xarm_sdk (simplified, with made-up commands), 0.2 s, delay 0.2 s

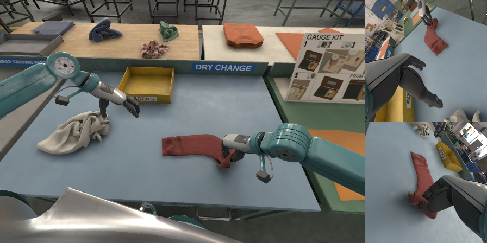R 386 -81 893, -2 -4 -100, 49 87 -5, 5, tips 15 32 126, 22 53 126, 4 52 127. L 414 340 961, -3 8 -100, -38 92 8, 96, tips 15 12 123, 21 -106 124, 4 -106 125. Base. Head 15 53. Camera 127 20 1395, 58 16 -80, 26 -97 0
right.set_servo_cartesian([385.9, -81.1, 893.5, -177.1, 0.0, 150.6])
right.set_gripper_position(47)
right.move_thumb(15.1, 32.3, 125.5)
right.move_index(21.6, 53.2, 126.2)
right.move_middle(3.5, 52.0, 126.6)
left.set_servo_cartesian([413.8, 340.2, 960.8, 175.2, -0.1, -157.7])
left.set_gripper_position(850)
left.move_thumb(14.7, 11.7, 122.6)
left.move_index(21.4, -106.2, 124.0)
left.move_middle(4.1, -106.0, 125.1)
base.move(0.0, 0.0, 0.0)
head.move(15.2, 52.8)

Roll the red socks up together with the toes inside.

right.set_servo_cartesian([395.5, -72.5, 910.7, -159.8, 0.4, 150.3])
right.set_gripper_position(0)
right.move_thumb(16.2, 49.1, 120.9)
right.move_index(20.2, 43.1, 122.9)
right.move_middle(4.5, 48.6, 124.6)
left.set_servo_cartesian([413.8, 339.8, 960.9, 175.2, -0.1, -157.7])
left.move_thumb(14.8, 11.9, 122.5)
left.move_index(21.3, -106.3, 124.3)
left.move_middle(4.2, -106.1, 125.0)
base.move(-0.1, 0.2, 0.0)
head.move(15.0, 52.9)
